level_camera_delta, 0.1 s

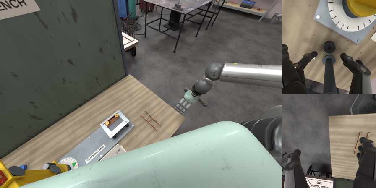R 313 619 357, 3 99 17, -70 14 -70, 126, tips 0 -86 138, 23 85 140, 0 85 140, -23 84 140. L -614 766 -154, 2 100 0, 92 -2 -38, 63, tips 0 41 145, 23 -102 129, 0 -40 147, -23 -102 129. Base. Camera 836, 0 83 56, 100 0 0

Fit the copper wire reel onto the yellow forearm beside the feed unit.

R500500500t500500500i500500500m500500500r500501500 L503519498499499502501t500500500i500500500m500500500r500500500 B500500500
